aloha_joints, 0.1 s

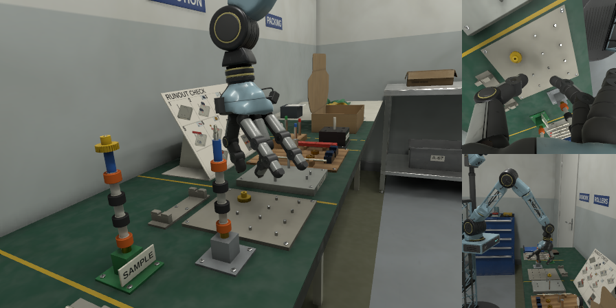R joints 18 37 28 115 -24 39 -146, 620 50 877, -9 2 -100, -98 15 9, 43, tips 0 -34 175, 30 124 158, 0 32 178, -30 124 157. Torso joints 492. Camera 184 495 1079, 71 -65 -27, -68 -73 -7
[0.321, 0.643, 0.492, 2.013, -0.414, 0.681, -2.547, 0.28, 0.000, -0.034, 0.175, 0.030, 0.124, 0.158, 0.000, 0.032, 0.178, -0.030, 0.124, 0.157, 0.492]

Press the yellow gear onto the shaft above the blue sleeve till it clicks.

[0.312, 0.721, 0.449, 1.921, -0.434, 0.685, -2.580, 0.28, 0.000, -0.034, 0.175, 0.030, 0.124, 0.157, 0.000, 0.033, 0.178, -0.030, 0.124, 0.158, 0.492]
